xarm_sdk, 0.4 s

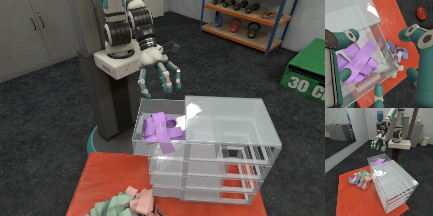R 528 -147 1003, 59 -17 -79, -49 -85 -19, 105, tips 0 -61 147, 58 -19 147, 36 49 147, -36 49 147, -58 -19 147. Camera 989 -579 1464, -55 52 -65, 69 73 0
arm.set_servo_cartesian([528.0, -146.5, 1003.2, -166.6, -35.8, -37.9])
arm.set_gripper_position(566)
arm.move_thumb(0.0, -60.5, 146.7)
arm.move_index(58.0, -18.6, 146.9)
arm.move_middle(35.9, 49.1, 147.0)
arm.move_ring(-35.6, 49.2, 146.7)
arm.move_little(-57.9, -18.6, 146.9)

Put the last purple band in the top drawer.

arm.set_servo_cartesian([527.0, -147.4, 1001.7, -166.7, -35.8, -37.8])
arm.set_gripper_position(565)
arm.move_thumb(0.0, -61.3, 146.4)
arm.move_index(58.1, -18.9, 146.2)
arm.move_middle(36.0, 49.2, 146.6)
arm.move_ring(-35.5, 48.8, 146.7)
arm.move_little(-57.8, -18.5, 147.0)
